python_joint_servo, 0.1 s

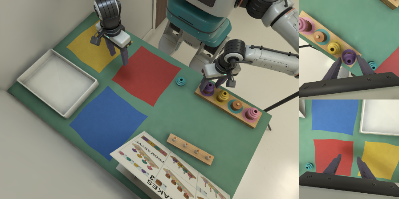R joints 98 27 -89 92 -83 95 -115, 476 -105 915, 0 0 -100, 0 -100 0, 64. L joints 81 74 -82 139 87 -91 115, 298 269 839, 0 0 -100, 77 -64 0, 63. Torso joints 284. Base. Camera 749 289 1590, -28 -23 -93, -64 77 0
right.servo_j([1.713, 0.478, -1.557, 1.606, -1.444, 1.650, -2.008])
right.gripper.move(0.064)
left.servo_j([1.405, 1.289, -1.438, 2.432, 1.521, -1.588, 2.013])
left.gripper.move(0.063)
torso.move(0.284)
base.move(0.000, 0.000, 0.000)

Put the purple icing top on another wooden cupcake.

left.servo_j([1.408, 1.289, -1.435, 2.432, 1.526, -1.591, 2.014])
